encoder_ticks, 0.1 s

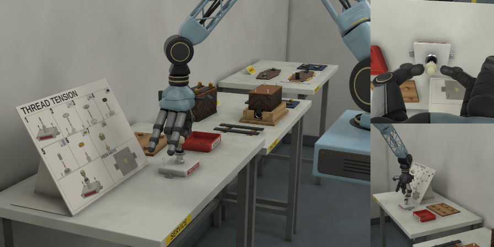R joints 31 37 41 117 -39 40 -59, 633 8 92, 0 -1 -100, -6 100 -1, 35, tips 0 -30 158, 30 123 159, 0 28 160, -30 125 157. Torso joints 533. Camera -93 1389 578, 44 -86 -27, -89 -46 0
2405,2469,2511,3380,1609,2507,1381,35,0,-30,158,30,123,159,0,28,160,-30,125,157,533

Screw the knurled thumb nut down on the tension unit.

2460,2499,2583,3381,1546,2536,1135,35,0,-31,157,30,124,158,0,29,160,-30,125,157,532
